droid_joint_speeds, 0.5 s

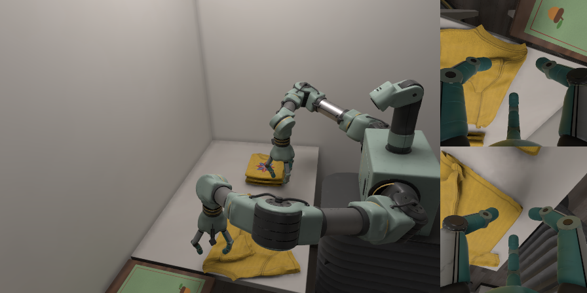R joints 109 38 -97 125 -108 103 54, 387 -141 140, 0 0 -100, -100 1 0, 51, tips 0 -34 147, 29 17 147, -29 17 147. L joints 117 39 -123 94 -98 82 73, 557 250 114, 12 -1 -99, 65 76 7, 73, tips 0 45 147, 39 -22 146, -39 -22 147. Torso joints 252. Base. Camera 242 904 871, 31 -82 -48, -95 -31 -10

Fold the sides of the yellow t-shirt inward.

[0.00, 0.00, 0.00, 0.00, 0.00, 0.00, 0.00, 0.64, 0.000, 0.000, 0.000, 0.000, 0.000, 0.000, 0.000, 0.000, 0.000, 0.28, 0.14, -0.01, 0.38, 0.05, 0.24, -0.26, 0.48, 0.000, 0.000, 0.000, 0.000, 0.000, 0.000, 0.000, 0.000, 0.000, 0.000, 0.000, 0.000, 0.000]
